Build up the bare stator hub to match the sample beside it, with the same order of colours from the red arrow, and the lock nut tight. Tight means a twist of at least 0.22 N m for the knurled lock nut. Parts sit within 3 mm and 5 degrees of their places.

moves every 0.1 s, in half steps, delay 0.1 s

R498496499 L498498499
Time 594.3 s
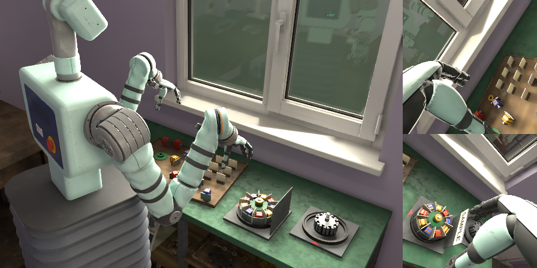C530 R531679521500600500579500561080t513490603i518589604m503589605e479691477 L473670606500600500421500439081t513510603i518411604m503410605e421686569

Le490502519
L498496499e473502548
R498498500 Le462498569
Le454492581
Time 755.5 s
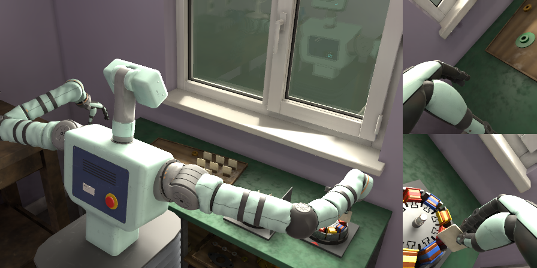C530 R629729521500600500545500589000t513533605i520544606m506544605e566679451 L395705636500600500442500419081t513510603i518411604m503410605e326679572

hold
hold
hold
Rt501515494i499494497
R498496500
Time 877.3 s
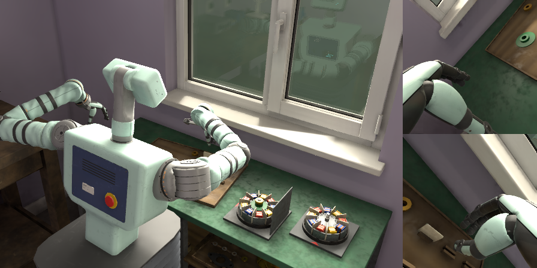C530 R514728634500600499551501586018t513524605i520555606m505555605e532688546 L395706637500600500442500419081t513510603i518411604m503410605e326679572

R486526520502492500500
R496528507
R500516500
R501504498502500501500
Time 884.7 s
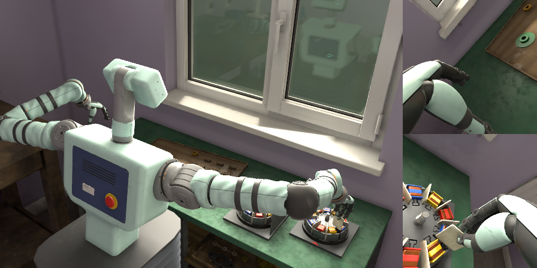C530 R622729514500600500592500540000t513534604i520544605m506545605e563659446 L395705636500600500442500419081t513510603i518411604m503410605e326679572

hold
hold
hold
R500498498503504495500
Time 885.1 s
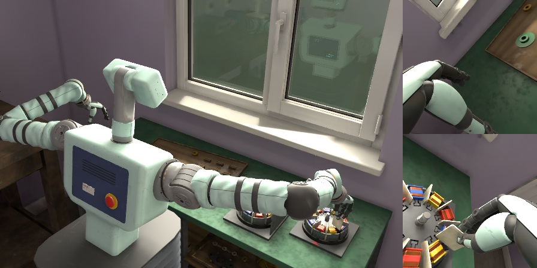C530 R621729515500600500592500540000t513534604i520544605m506545605e563659446 L395705636500600500442500419081t513510603i518411604m503410605e326679572

R501500496507508488500
R501502496509508487500
R499504496
R498506499
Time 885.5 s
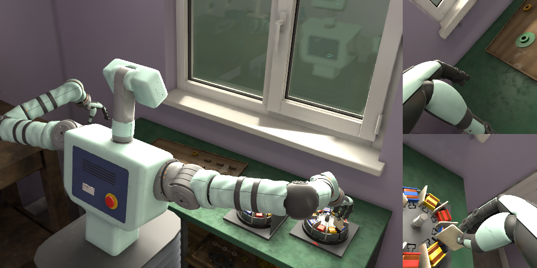C530 R622730514507600505593492535000t513533604i520544605m506545605e562658445 L395705636500600500442500419081t513510603i518411604m503410605e326679572

R498508499
R500506498
R500504498
R498504499
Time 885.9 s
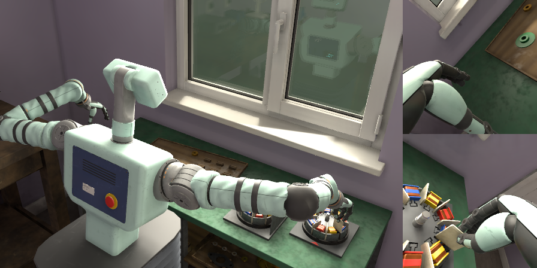C530 R622732514507600504593492535000t513533604i520544605m506545605e563659445 L395705636500600500442500419081t513510603i518411604m503410605e326679572

R498504499
R500502498
R500502498
R500504498i497491496m499495498
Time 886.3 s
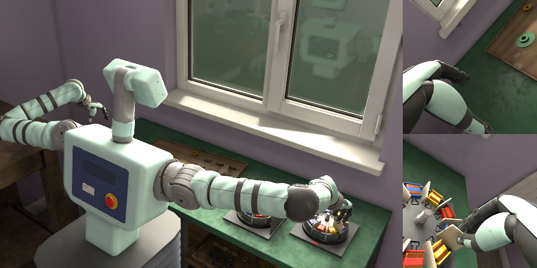C530 R622734514507600504593492535000t513533604i520544605m506545605e563660445 L395705636500600500442500419081t513510603i518411604m503410605e326679572

R498506499
R498506499
R500506498
R500508500
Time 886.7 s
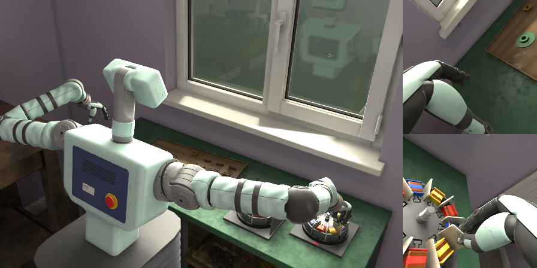C530 R622736514507600504593492535000t513533604i519544605m506545605e563662445 L395705636500600500442500419081t513510603i518411604m503410605e326679572

R498508500
R498508500
R498506499
R498506499
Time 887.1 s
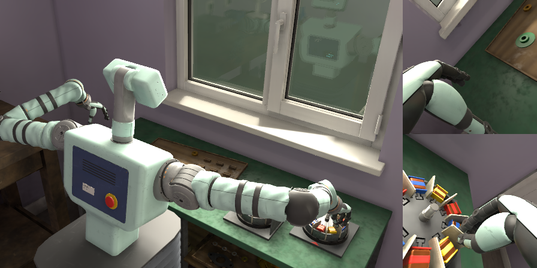C530 R622738514507600504593492535000t513533604i519544605m506545605e564664446 L395705636500600500442500419081t513510603i518411604m503410605e326679572

R498508499
R498506499
hold
hold
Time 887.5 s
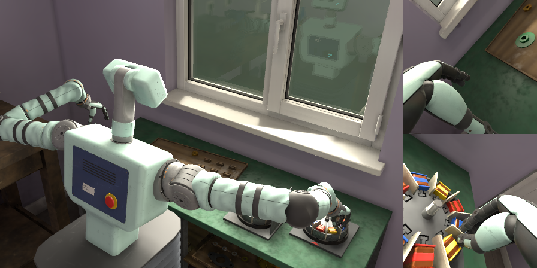C530 R622740514507600504593492535000t513533604i519544605m506545605e564665446 L395705636500600500442500419081t513510603i518411604m503410605e326679572

hold
Rt501507498i499496498m499497499
Rt499500500i500499500m500499500
Rt500499500i500501500m500501500
Rt500498500i500501500m500502500
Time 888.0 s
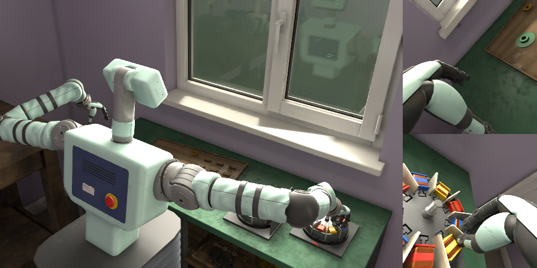C530 R622739514507600504593492535000t513532604i520545606m506545605e564665446 L395705636500600500442500419081t513510603i518411604m503410605e326679572

Rt500498500i500502500m500503500
Rt500497500i500503500m500503500
Rt501496500i500503500m500503500
R498494499t501496500
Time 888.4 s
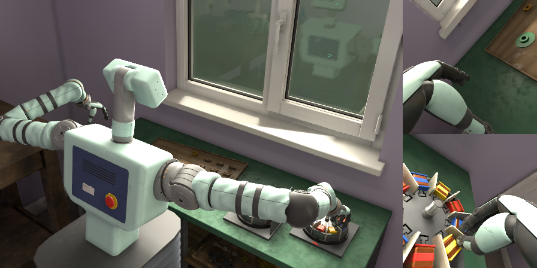C530 R622740514507600504593492535005t513530604i520548606m506549605e564665446 L395705636500600500442500419081t513510603i518411604m503410605e326679572

R498478499t501496500
R500458498t500499500i500503500m500501500
R500440498m500501500
R498430499t499501500
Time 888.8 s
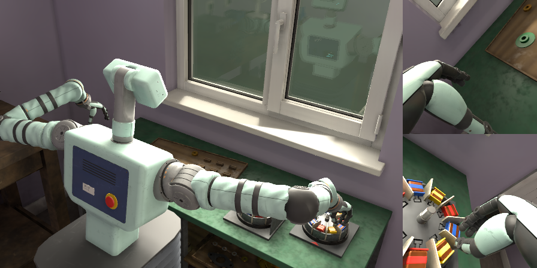C530 R622732514507600505593492535010t514527604i520550606m506550605e563659445 L395705636500600500442500419081t513510603i518411604m503410605e326679572

R498428499
R498426499
R500426500
R500430498
